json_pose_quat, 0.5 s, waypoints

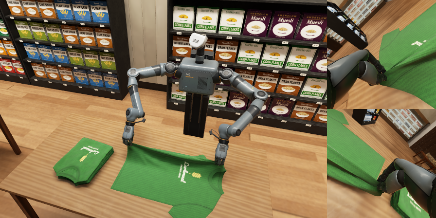R 633 -361 126, 1 0 -100, 100 -1 1, 0, tips 15 37 124, 24 49 125, 6 50 125, -13 48 121. L 632 240 127, 0 0 -100, -100 0 0, 1, tips 16 -34 124, 24 -52 125, 6 -51 125, -13 -49 121. Base. Camera 1628 168 1253, -77 -22 -60, -28 96 0
{"right": {"position": [0.633, -0.361, 0.126], "rotation": [0.004, 0.710, 0.704, 0.001], "gripper": 0.000, "thumb": [0.015, 0.037, 0.124], "index": [0.024, 0.049, 0.125], "middle": [0.006, 0.050, 0.125], "ring": [-0.013, 0.048, 0.121]}, "left": {"position": [0.632, 0.240, 0.127], "rotation": [0.001, -0.706, 0.708, -0.002], "gripper": 0.001, "thumb": [0.016, -0.034, 0.124], "index": [0.024, -0.052, 0.125], "middle": [0.006, -0.051, 0.125], "ring": [-0.013, -0.049, 0.121]}, "base": [0.000, 0.000, 0.000]}

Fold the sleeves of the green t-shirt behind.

{"right": {"position": [0.662, -0.362, 0.169], "thumb": [0.023, 0.077, 0.102], "index": [0.022, 0.025, 0.112], "middle": [0.006, 0.037, 0.117], "ring": [-0.013, 0.048, 0.120]}, "left": {"position": [0.661, 0.241, 0.169], "gripper": 0.000, "thumb": [0.022, -0.076, 0.102], "index": [0.022, -0.026, 0.112], "middle": [0.006, -0.038, 0.118], "ring": [-0.012, -0.048, 0.121]}}
